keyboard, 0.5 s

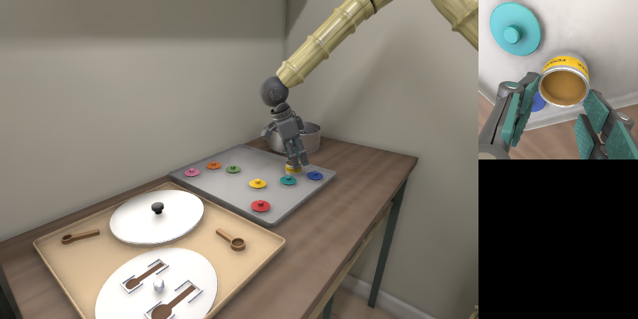R 185 351 815, 37 93 1, -6 1 100, 50. Base. Camera 408, -1 40 92, 100 1 0

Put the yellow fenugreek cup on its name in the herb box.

> d1 r46 w39 q4 x10
